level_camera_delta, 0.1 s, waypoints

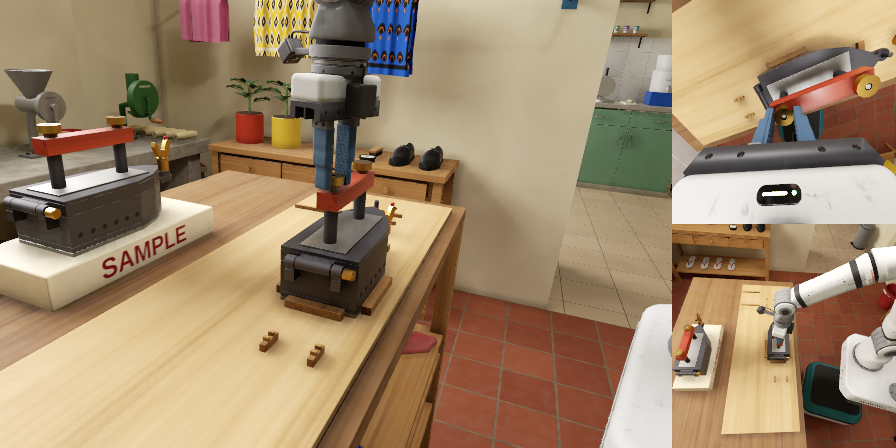R 3 137 547, -1 100 0, 64 0 77, 27. Camera 1139, 2 34 94, 100 -5 0

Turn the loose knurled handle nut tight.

R500501500500603500494
